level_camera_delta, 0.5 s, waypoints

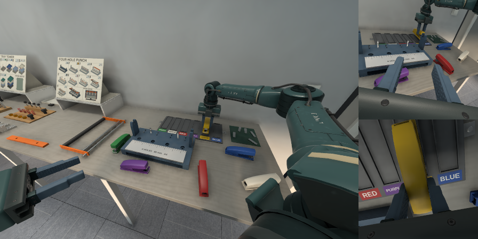R 156 398 550, 0 100 1, 96 1 -28, 30. L -257 265 180, 70 17 69, 70 -1 -71, 48. Base. Camera 1341, 0 55 83, 100 0 0

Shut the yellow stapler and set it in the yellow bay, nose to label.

R507538530498499500490 L500500500
